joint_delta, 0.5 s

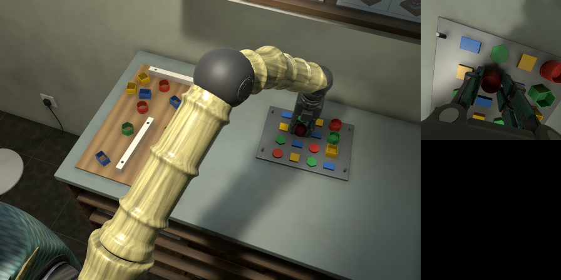R joints 128 13 -21 78 11 -50 -32, 831 -546 39, 1 0 -100, 3 -100 0, 38. Torso joints 601. Base. Camera -14 -488 1091, 54 17 -82, 31 -95 1

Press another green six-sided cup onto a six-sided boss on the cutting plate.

R504498498500502495499515 B500500500
